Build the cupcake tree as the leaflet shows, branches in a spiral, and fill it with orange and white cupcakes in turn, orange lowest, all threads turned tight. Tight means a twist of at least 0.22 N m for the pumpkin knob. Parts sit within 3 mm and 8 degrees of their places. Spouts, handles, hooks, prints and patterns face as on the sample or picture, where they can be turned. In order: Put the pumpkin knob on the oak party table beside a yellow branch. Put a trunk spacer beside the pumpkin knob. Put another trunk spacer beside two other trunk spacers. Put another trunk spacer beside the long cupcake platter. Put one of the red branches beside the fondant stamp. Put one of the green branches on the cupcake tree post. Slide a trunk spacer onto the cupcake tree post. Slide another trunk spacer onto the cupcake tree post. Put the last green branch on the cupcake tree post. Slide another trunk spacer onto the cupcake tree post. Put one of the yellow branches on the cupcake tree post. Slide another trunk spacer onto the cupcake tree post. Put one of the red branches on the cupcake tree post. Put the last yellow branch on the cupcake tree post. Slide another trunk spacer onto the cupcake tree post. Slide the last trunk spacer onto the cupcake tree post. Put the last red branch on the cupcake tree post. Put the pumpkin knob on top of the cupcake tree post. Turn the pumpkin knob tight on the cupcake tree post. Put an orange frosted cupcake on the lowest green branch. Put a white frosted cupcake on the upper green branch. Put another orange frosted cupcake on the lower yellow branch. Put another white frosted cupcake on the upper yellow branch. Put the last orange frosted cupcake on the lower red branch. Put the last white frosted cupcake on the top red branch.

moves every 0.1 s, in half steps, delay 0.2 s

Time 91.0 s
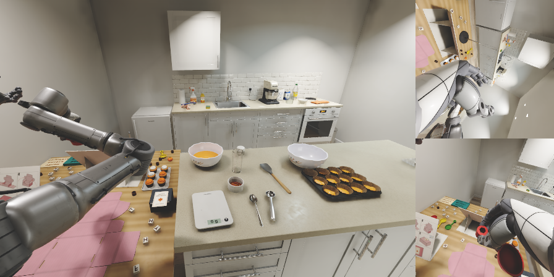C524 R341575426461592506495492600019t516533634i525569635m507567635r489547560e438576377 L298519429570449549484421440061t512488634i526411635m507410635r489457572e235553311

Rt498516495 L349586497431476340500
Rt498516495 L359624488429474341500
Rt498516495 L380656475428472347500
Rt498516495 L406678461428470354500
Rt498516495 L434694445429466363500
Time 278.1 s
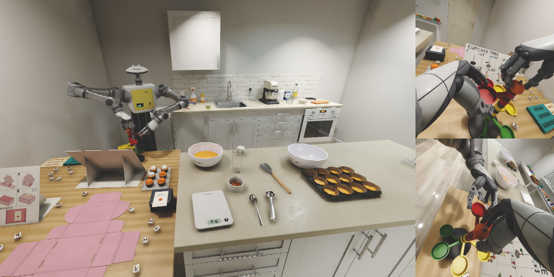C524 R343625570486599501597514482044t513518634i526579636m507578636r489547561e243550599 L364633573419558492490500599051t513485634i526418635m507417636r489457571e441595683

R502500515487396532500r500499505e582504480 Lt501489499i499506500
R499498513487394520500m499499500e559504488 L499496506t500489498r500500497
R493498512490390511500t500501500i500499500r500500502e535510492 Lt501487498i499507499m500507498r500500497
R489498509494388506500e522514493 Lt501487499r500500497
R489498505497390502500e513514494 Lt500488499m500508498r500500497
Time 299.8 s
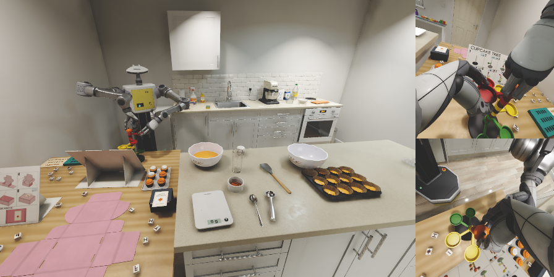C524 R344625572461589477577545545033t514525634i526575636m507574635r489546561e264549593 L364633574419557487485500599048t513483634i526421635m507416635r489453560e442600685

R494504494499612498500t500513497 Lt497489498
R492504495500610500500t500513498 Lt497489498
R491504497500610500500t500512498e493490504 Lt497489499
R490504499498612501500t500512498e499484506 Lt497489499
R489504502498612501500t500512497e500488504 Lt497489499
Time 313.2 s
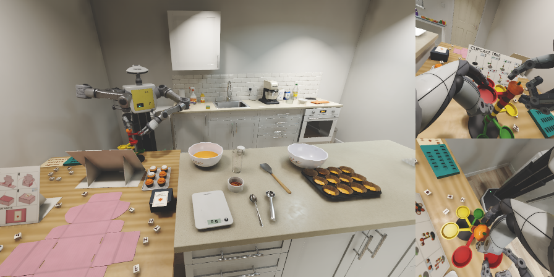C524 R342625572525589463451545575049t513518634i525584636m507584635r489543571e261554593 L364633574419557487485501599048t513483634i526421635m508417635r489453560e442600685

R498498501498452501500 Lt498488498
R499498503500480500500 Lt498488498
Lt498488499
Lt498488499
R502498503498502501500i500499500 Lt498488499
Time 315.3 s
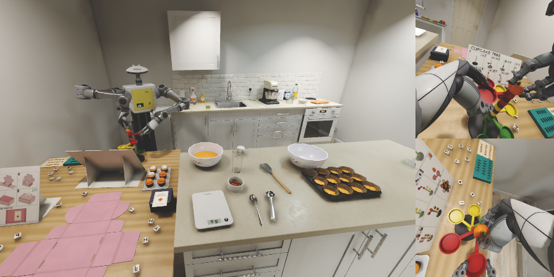C524 R342625572542589485416545530031t515526634i525575635m506573635r489544564e260555593 L364633574419557487485501599048t513483634i526421635m507417635r489453560e442600686

R508508509501608502500t503535487m500485494r500501498e522496498 Lt498488498
R509508506503612501500t503534488i498482495m500486495e518498498 Lt498488498
R510508505503612501500t503534488r500502499e515502498 Lt498488498
R508508502503612501500t503534488i497483495m500487495e509500499 Lt498488498
R507508500502612499500t503533489i497484495m500488495e509498499 Lt498488498
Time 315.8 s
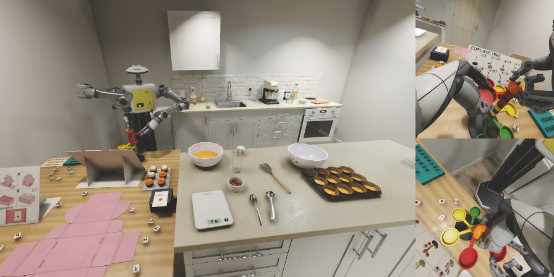C524 R342625573510589456480546587031t514526634i526573635m507572635r489545561e263553592 L364633574419557487485501599048t513483634i526421635m508417635r489453560e442600685

R506508498502612499500t502532490i497485496e503498501 Lt498488498i498502500
R505508497502612499500t502532490m499489496e503496501 Lt498488498
R504508495502612499500t502532490e498496501 Lt498488499
R501508494502612499500t502531490e494496502 Lt498488499
R498508494501612497500t502531490m500489496e492494503 Lt499488498
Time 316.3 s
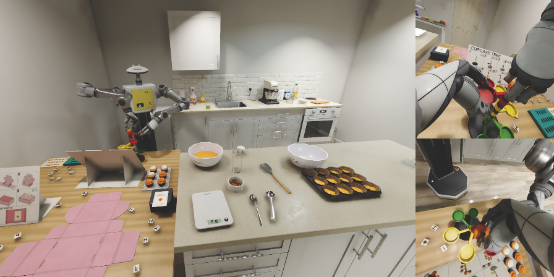C524 R344626572466589469566546560031t514525634i525573635m507572635r489547560e264551593 L364633574419557487485501599048t513483634i526421635m508417635r489453560e442600685

R497508495501612497500t502531490e489490505 Lt499488498
R495508496501612497500t502532490 Lt499488498
R493508497500612500500t502532490 Lt499488498
R492508498500612500500t502532490 L498500504503500501500t499488498
R490508499499612498500t502531490e493490504 Lt499488498
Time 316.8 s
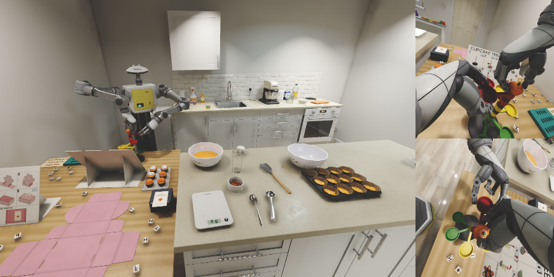C524 R344626571457589514585545472031t514525634i525574635m506573635r489547560e261547594 L364633574419557487485501599048t513483634i526421635m508417635r489453560e442600686

R489508502499612498500t502531490e496488505 Lt499488498
R489508505498612501500t502532490e499492503 L499500506t499488498
R490508506498612501500t502532489i498484495m500487495e506494501 Lt499488499
R489508509498612501500t502533489i498483495e508492502 Lt499488499
R490508511500612500500t502533489e514492500 Lt499488499
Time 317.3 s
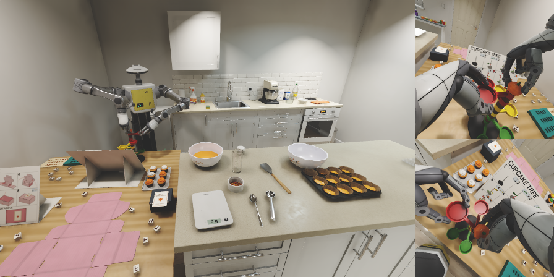C524 R342626570492589544517545412031t515526634i525574636m506573635r489547560e259544596 L364633574419557487485501599048t513483634i526421635m508417635r489453560e442600686

R491508513501612502500t502534489e516492499 Lt499488498
R494506513499612503500t502534489e522492498 Lt499488498
R497506514499598503500t502533489e525494498 Lt499488498
R499506513501578502500t501533489e525496498 Lt499488498
R501508509501550502500t501532489 Lt499488498
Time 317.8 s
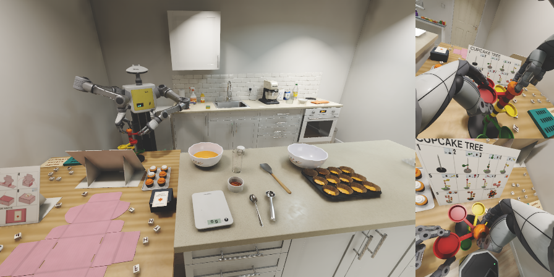C524 R341626571532589532438545436031t515526634i526574635m507573635r489547560e260540597 L364633574419557487485501599048t513483634i526421635m508417635r489453560e442600686

Rt501532490 Lt499488498
R503506505t501531490 Lt499488498
Rt501531490m499488496 Lt499488498
Rt501528491i498485496m499489496 Lt499488498
Rt500513497i499493498m500495498 Lt499488498
R503502505t500499500i499500500m501500500 Lt499488498
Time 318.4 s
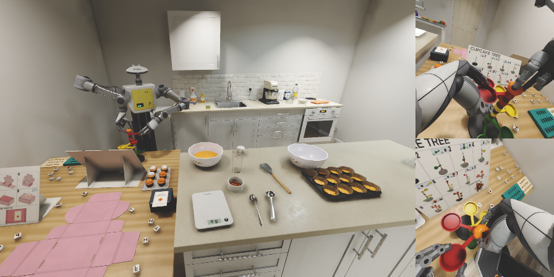C524 R341626571542589518418545464032t514526634i526574635m507573635r489547560e262539597 L364633574419557487485501599048t513483634i526421635m508416635r489453560e442600686

R503500505i500501500 Lt499488498
R503498505m500501500 Lt499488499
R504498502501482502500t500499500i500501500 Lt499488499
R506498501500456500500i500501500m500501500 Lt499488498
R506498498500428500500t499495500i499505500m500505500r500499502 Lt499488498
R508498497500408500500t499493500i499508499m500510500r500498505e495512496 Lt499488498
R509498496499400498500t499495500i499507499m499510500r500497507e498508497 Lt499488498
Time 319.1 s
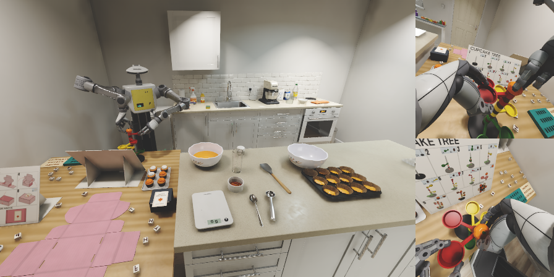C524 R341626571539589523422545457036t514524634i526577636m507576635r489547560e261540597 L364633574419557487485501599048t513483634i526421635m508417635r489453560e442600686

R509498499499398498500i500503500m499505500r500498507 Lt499488498
R508498502499396498500i500499500m500499500r500499506 Lt499488498
R509500503499396498500 Lt499488498
R510498505499396498500e506514494 Lt499488498
R509498506500396500500e511508495 Lt499488498m499509498
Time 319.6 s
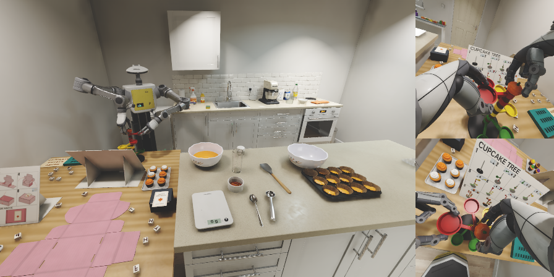C524 R342625571507589545485545412052t513518634i525585635m506586635r489544568e259543596 L364633574419557487485501599048t513483634i526421635m508417635r489453560e442600686

R508498509500396500500 Lt499488498
R506498510499398498500 Lt499488498
R505498511499398498500 Lt499488498
R503500512500396500500e515514493 Lt499488498
R503500512500396500500e523512492 Lt499488498
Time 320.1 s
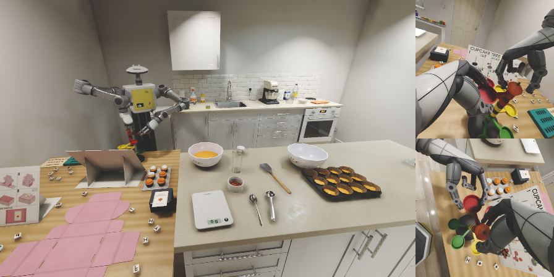C524 R343625571464589527572545446050t513518634i525584635m507584635r489544571e259546595 L364633574419557487485501599048t513483634i526421635m507417635r489453560e442600686

R500498512500396500500 Lt499488498
R498498511500396500500 Lt499488498
R496498512500396500500 Lt499488499
R495498510501398502500e517514494 Lt499488499
R494498509501396502500e518508495 Lt499488498
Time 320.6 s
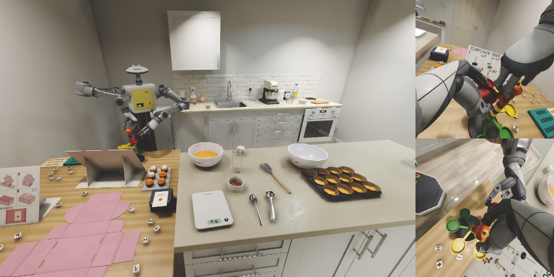C524 R343626572459590484584544531050t513518634i525584635m507584635r489544571e262550594 L364633574419557487485501599048t513483634i526421635m507417635r489453560e442600686

R495498508500410500500e514508496 Lt499487498
R494498506500428500500 Lt499487498
R495498503498454501500 Lt499488498
Lt499488498
R501498502501498502500 Lt499488498
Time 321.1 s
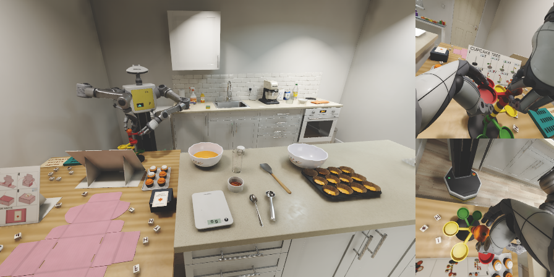C524 R343625573486590458530544585050t513518634i525584635m507584635r489544571e263552593 L364633574419557487485501599048t513483634i526421635m507417635r489453560e442600686

Lt499487498
Lt499487498
Rt501504500i500497500m500496500 Lt499488498
Rt501507500i500493500m500493500 Lt499488498
Rt502510500i500490500m500490500 Lt499488498
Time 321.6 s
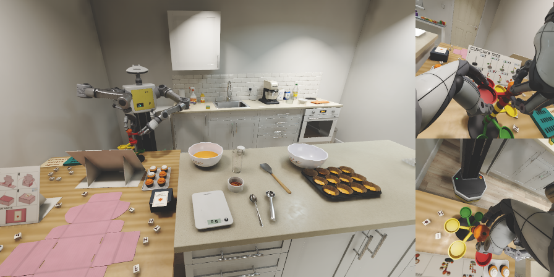C524 R343625572489590457523544587050t513518634i525584635m507584635r489544571e264552593 L364633574419557487485501599048t513483634i526421635m507417635r489453560e442600686

Rm500493500 Lt499487498
Rt501511498i500496499m500495498r500500499 Lt499487498
Rt502526492i499490497m499488495r500500497 Lt499487498m500509498
Rt504540484i498483495m499482492 Lt499488498
Rt504539484i498483495m499481492r500500497 Lt499488498
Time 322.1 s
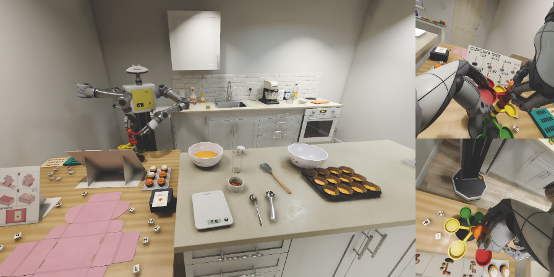C524 R343625572489590457523544587034t514525634i525575635m507576635r489544570e264552593 L364633574419557487485501599048t513483634i526421635m507417635r489453560e442600686

Rt504540484i498480494m499478492r500500497 Lt499488498
Rt504540484r500500497 Lt499487498
Rt504539484i497480494r500500497 Lt499487498
Rt504538485i497482495m500480492r500501497 Lt499487498
R502502503500520500500t503535487i497484496m500483493r500501497 Lt499488498
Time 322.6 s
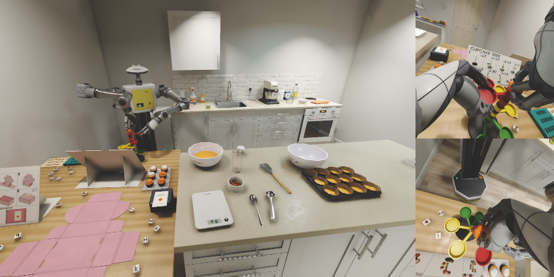C524 R343625572489590457523544587030t515527634i526574635m506574635r489544566e264552593 L364633574419557487485501599048t513483634i526421635m507417635r489453560e442600686

R504504502500548500500t503532489i498486496m500484494r500501497 Lt499488498
R506506498500576500500t502530490i498487496m500486495r500501498e507496500 Lt499488499
R508510497500598500500t502527491i498489496m500487495 Lt499488499
R507510496500610500500t501526492i498490497m500488496r500502499 Lt499488499
R503510493501612497500t502526492m500489496e492494503 Lt499488498
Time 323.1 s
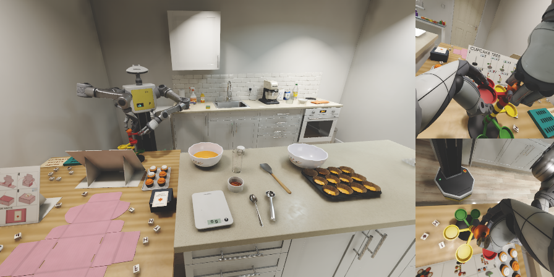C524 R343625572475589462549545574031t515527634i526573635m506574635r489545561e264551593 L364633574419557487485501599048t513483634i526421635m507416635r489453560e442600686

R499508491501612497500t503533489i498489497m500487495e491490504 Lt499488498
R496508493499612498500t503538486i497486496m500485494e491492504 Lt499488498
R494508494499614498500t504541484i497484495m500483493e489492505 Lt499488498
R492508495499614498500t504541484e489492505 Lt499489499
R491508497499612498500t504540484e491494504 Lt499489499
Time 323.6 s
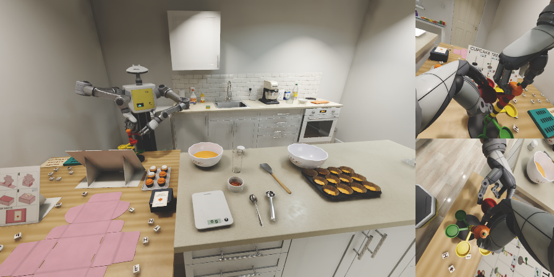C524 R344626571455589507588545486031t515526634i526573635m507573634r489547560e262548594 L364633574419557487485501599048t513483634i526421635m507416635r489453560e442600685

R487508499499612498500t504539485e492494503 Lt499489499
R487508501500614500500t503538486m499483494e495492503 Lt499488498
R487510501498616501500t503536487i496485496e499492503 Lt499488498
R485510502498616501500t503534488i497486496e506494501 Lt499489498
R482512505499614503500t502532489i497488497e506494501 Lt499489498
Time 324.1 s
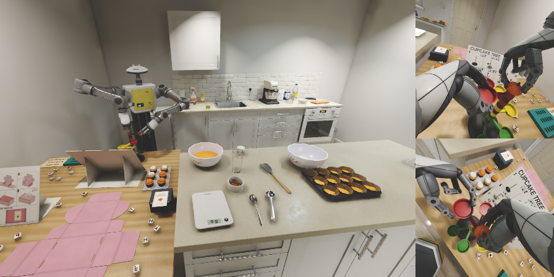C524 R343625571480589540542545421030t515528633i527572635m508575635r489547560e259544596 L364633574419557487485501599048t513483634i526421635m508416635r489453560e442600685

R478512507500602504500t503529490i498490497m497482494e512494500 Lt499489498
R478512510500584504500t502525491i499493497m496483494e513496499 Lt499490498m499511497
R481514512500554504500t501521493i499496498m496485495 Lt499491498i498503499
R484514512502524506500t501518494i500499499m496486496 Lt499491498
Rt501520494m497484496 Lt499491499m500511497
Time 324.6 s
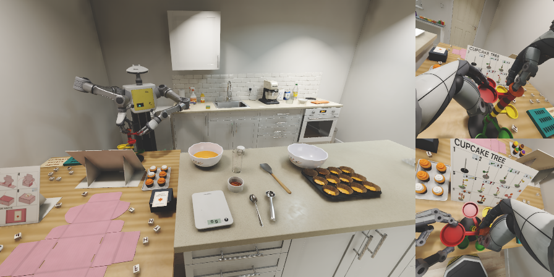C524 R344625570523589538458545421022t516532633i525564633m509577635r489547560e259541597 L363632574419557487486501599047t513481634i527420635m507415636r489453560e442600685

R490514511502504503500t501521493i499498499m498483495 Lt499491499i497504500
Rt502522493 Lt499491499
Rt502522493 Lt499491499
Rt502524492i498496499m497482495 Lt499491499
R489512512502520503500t502524492 Lt499491499
R487512513502542503500t502524492 Lt499490498
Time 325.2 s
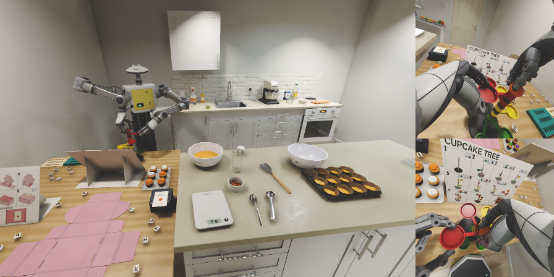C524 R343625570525589537454545423023t516532632i525565633m509578635r489547560e260541597 L363632574419557487486501599046t513481634i527421636m508416635r489453560e442600685

R488514515502552503500t502523492 Lt499490498
R489514516502556503500t501521493i499499499m498483495 Lt500491499
R490512518504556502500t501518494m498484496 Lt500490499
R493512519504554502500t501517494i500502500m498486496e521496499 Lt500489498
R494510516504540502500t501517494m498488497 Lt500488498i496502499m499508498
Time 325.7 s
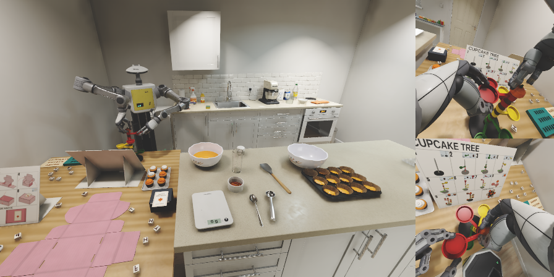C524 R342625570536589527431545443019t516534632i524562632m508576634r489547560e260540597 L363632574419557488486502599046t513482634i528422636m508417635r489453560e442599685

R499506513t501515495i500498500m499488497 Lt501488499i498506499m499506500
Rt500513497i500498501m499488498 Lt500489499
R501506509501502502500t500512497 Lt500489499
Rt500510497i501501500m499488497 Lt500488498
Rt499504499i501504501m499490498 Lt500489498i497506499
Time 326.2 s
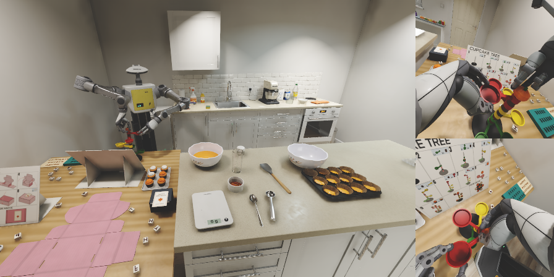C524 R341626570541589518418545464012t517539631i524562632m508573634r489547560e262539597 L364632574419557487485501599043t513481634i528421636m507421635r489453560e442599685

R500506512t499501500i501505501m499491498 Lt500491499m500505499
R500504512t499498500i501506501m499494498r500499501 Lt500492499i497505499
R500502512t498490502i501511502m499501499r500498505 Lt500492499m500504499
R500498512t497482502i501516501m499508499r500496508 Lt500491498
R501496509t497480502i500514501m499509499r500497508 Lt500490498i497505499
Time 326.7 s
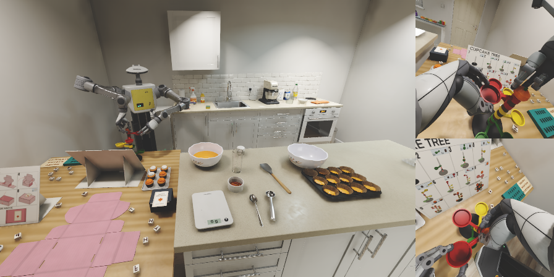C524 R342626570541589517418545464016t517538632i525567634m508574636r489547560e262539597 L364632574419557487485501599044t513481634i528421636m507421636r489453560e442600686

R502494506500486500500t497485501m499505499r500499506 Lt500491499m500505498
R505494504500464500500t499494500 Lt500491499i497509499m500506498
R504496500500444500500 Lt500492499i498509499m500505499
R505496497500428500500t500501500m500496499r500500501 Lt500493499
R505496497499420498500m500495499e498510497 Lt500494499i499508499m500504499
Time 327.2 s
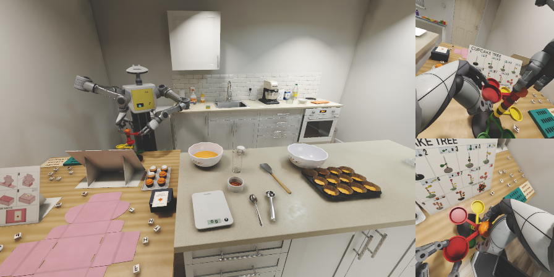C524 R342626571538590523423544454053t513517634i526584635m507588636r489543570e262539597 L365633574419557487484501599039t514476634i527419636m506422635r489453560e442600686

R506498498499420498500m500494499 Lt500496499i499507499m500503499
R506498501500428500500m500495499 Lt500498499i499505499m501501499r500501501
R506498501500442500500m500496500 Lt500499500m501500500r500501502
R504498502500464500500 Lt500498500r500501503
Rm500501501 Lt500495499i498507499m500503499
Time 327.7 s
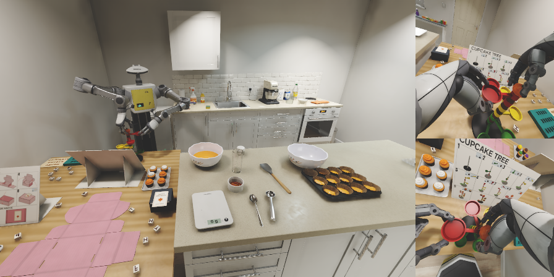C524 R342626571514589543471545415049t513518634i525584635m506584635r489543571e259542597 L365633574419557487484500599039t514477634i527420636m506423635r489453560e442600686

Lt500492499m500504499r499500500
Rm500502500 Lt500493499i498507499r500500498
Rm500499500 Lt500493499i498508499r500499498
R489500505t501504500i500496500m500495500 Lt500493499i498507499r500499498
R475500509t501507500i500493500m500492500 Lt500494499m500503499
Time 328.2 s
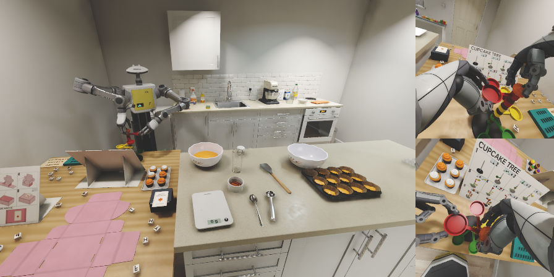C524 R342626571507589544485545412049t513518634i525584635m506583635r489543571e259543596 L365633574419557487484500599039t514477634i527420635m506423635r489454562e442600686

R477498508t502510500i500490500m500490500 Lt500495499m500502499
Rt500501500i500499500m500499499 Lt500496500i498506500m500502500r500501501
Rt500510498i499497499m500495498r500500498 Lt500496500m501501500r500501502
Rt502525492i498489497m500488495r500500497 Lt500495500
R498500504500516500500t504539484i498481494m499480492r500500497 Lt500497499i499504499r500500502
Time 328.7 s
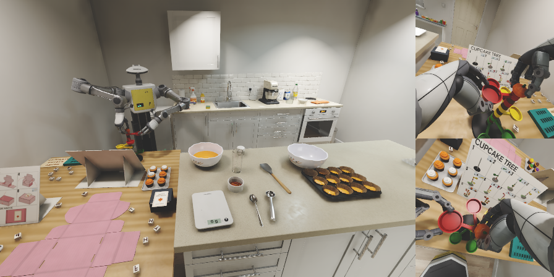C524 R338626571507589544485545412036t514525634i526577636m507577636r489543571e255543597 L365633574419557487484500599039t514478634i527420635m506424635r489454561e442600686

R496502505499538498500t503536486r500500497e513496499 Lt500498500r500501502
R496506505500550500500t504538485i498479494m499477492r500500497 Lt500499500m500501500r500501503
R496508505500552500500t504538485r500500497 Lt499500500r500501503
R498510504499538503500t504539484r500500497 Li498504500m500501500r500501503
R502510503499520503500t504539484m500481493r500501497
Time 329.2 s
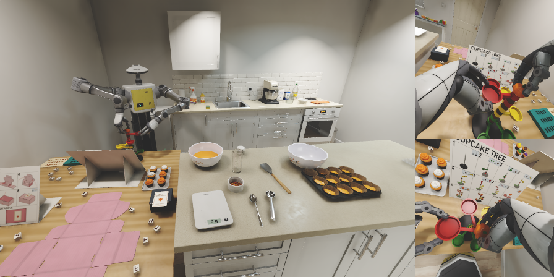C524 R338626572520589541463545419031t515527633i527575634m506575634r489543566e255542598 L365633574419557487484500599040t514478634i527420636m506423635r489455565e442599685

Rt504538485i495483495m500483494r500501497 Lm501500500r500501502
Rt504536486i495484495m500483494r500501497
Rt503534488i495485496m500485495r500501498 Lr500500502
R502510506499520503500t503533488i495486496
R500510507499544503500t503532489m500486495r500502499
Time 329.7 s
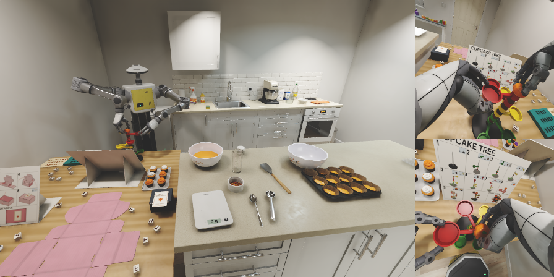C524 R338626572525589538454545424031t515527634i528574635m506574635r489544562e255542598 L365633574419557487484500599041t514478634i527420636m507422636r489457568e442599685

R498510508500558504500t503531489i496487496 Lt500501500
R498510511502562503500t503531490e524494497
R501510509501546502500t503532489i497486496m499485495
Rt503534488i497485496m499483494 Lr500500501
Rt504535487 Lt500498500i499502499m500499499r500500502
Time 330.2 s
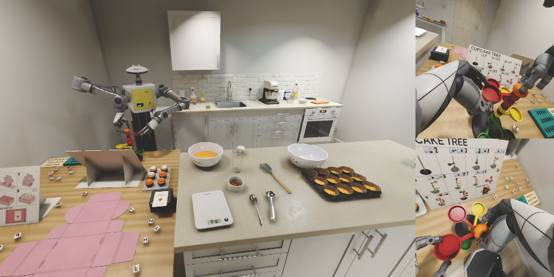C524 R337626572537589526428546448032t515527634i527574635m508575635r489547560e256540598 L365633574419557487484500599042t514479634i527420636m507422636r489456569e442599685

Rt504535487
Rt503532489i497486496m498485494 Li498503499
R505508504t501515497i499494499m499493498 Lm501499500
R505506504t500499500i499500500m500499500
R505502504i500501500m501500500 Li498504499
R505498504m500501500 Lt500498500i498505499
R505466504t500500499i500501500
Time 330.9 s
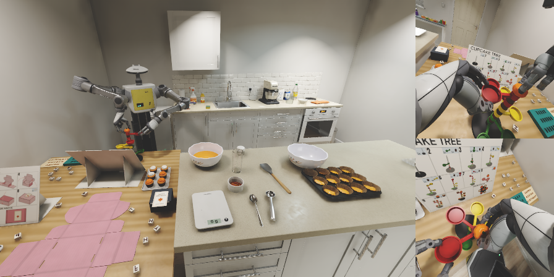C524 R337626572538589525426545451033t514525634i527574635m508575635r489547560e257540598 L364633574419557487485500599042t514478634i526419635m507421635r489456571e442599685

R503426505t500499500i500502500m500501500 Li498505500
R503416505t499494500i499504500m500503499r500499502 Lm499501500
R502436506t499492501i499509500m500507500r500498505 Lt501496500i498505500
R502464503t498490500i499511500m499511500r500497507
Rt498490500i499512500m499511500r500498507
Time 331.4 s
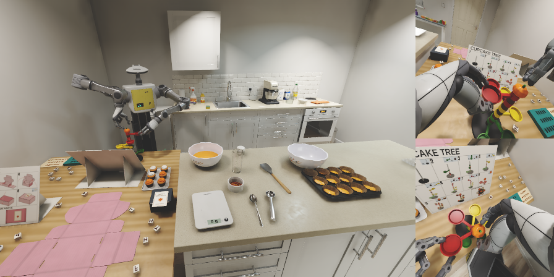C524 R338616572538589524425545452037t514524633i527577635m508578635r489547560e256536600 L364632574419557487485501599042t514479634i526420635m507421635r489456571e442599685

Rt498489500i499511500m499511500r500499506 Li498506499
Rt498489500i500511500m500511500 Lt501496499
Ri500506500m500507500
Lt501495499i499506499
R499498503t500499500
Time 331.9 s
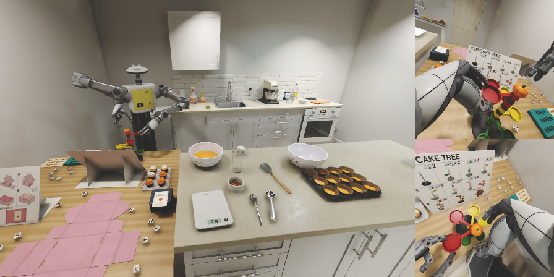C524 R338610572538589524425545452069t512509634i526594635m507594635r490543570e255534601 L364632574419557487485501599041t514479635i525421636m506421635r489456571e442599685

L498504501502504499500
L498504497502508499500t501494499
L500504493502510499500i498506499e488450474
L498502494502510499500t501493499i498506499e487454475
L498502497502506499500
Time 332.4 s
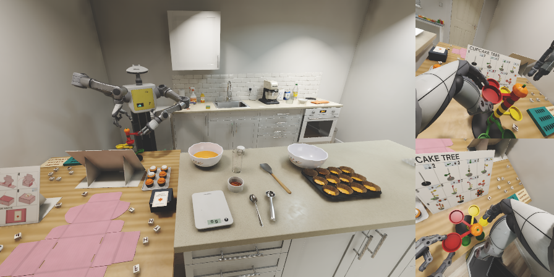C524 R338610572538589524425545452079t511503634i526598635m507599635r489543571e255534601 L364633573419557489487501599041t514479634i526421635m506421635r489456571e441596684

Lt501492499
Lt502491499
hold
Rt500501500i500499500m500499500 Lt501493499i499503499m500498500
Lt501497499i498499499m500494500
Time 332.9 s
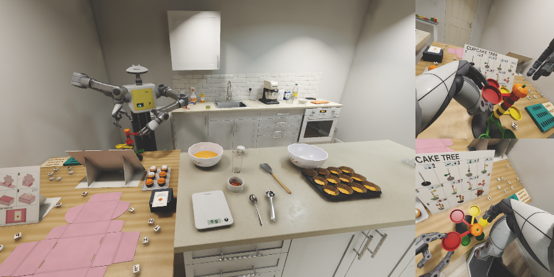C524 R338610572538589524425545452079t511503634i526598635m507599635r489543571e255534601 L364632572418557493492501600041t514479634i526421635m506421635r489456571e440590681

Lt500502499i498495499m500491500
Lt499506499i498492500m500491500
Lt499507500i498490501
Lt499507501i499492501
hold
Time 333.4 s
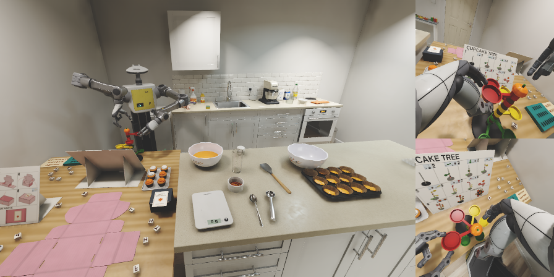C524 R338610572538589524425545452078t511504634i526598635m507598635r489543571e255534601 L364633572418557493492501600052t513482633i525414635m506412635r489456571e440590681

Li502500500
Lt500501500
hold
L502496503
L519494507500504493500
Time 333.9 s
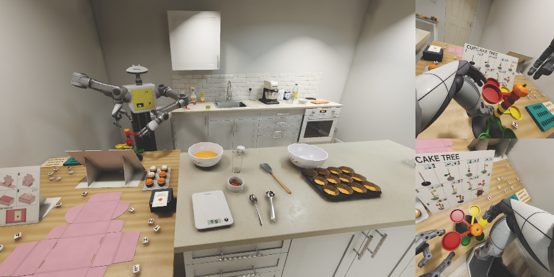C524 R338610572538589524425545452078t511504634i526598635m507598635r489543571e255534601 L364633572418557494492500600061t512488634i526410635m506410635r489456571e440590681

L539492513501508480500
L546490516501512468500e505460497
R504496502498500501500e513496499 L541492516501516457500
R515498479496502505500e538494492 L536498515501518450500
R530502455494502509500 L531502516498518449500
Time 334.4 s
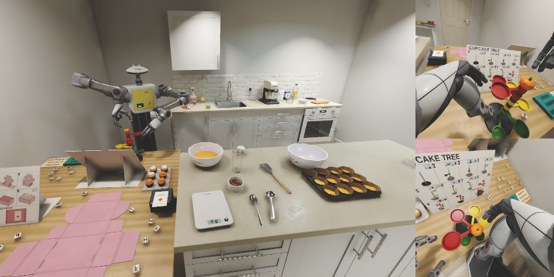C524 R338610572538589524425545452078t511504634i526598635m507598635r489543571e255535601 L373633574429571499499500600061t512488634i526410635m506410635r489456571e442585682

R541522445487502520500 L530510517496518450500
R545544445480504532500 L528512518495518448500
R541564457476506537500 L526514519494518449500
R529574472473504536500 L526516519491518453500
R516572488478504528500e597538495 L525516520493516459500
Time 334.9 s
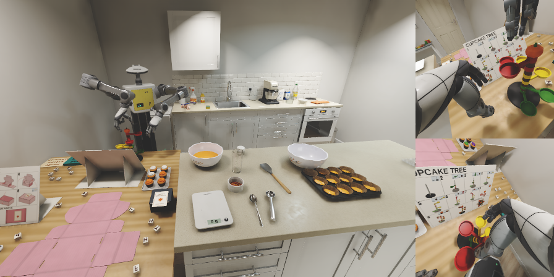C524 R346617558520597514417525450078t511504634i526598635m507598635r489543571e274536597 L383636578471596504517500599061t512488634i526410635m506410635r489456571e440571680

R508562497485504521500e573536499 L521514518494512468500
R504536502490502511500 L513508513495508482500
hold
R498500504
hold
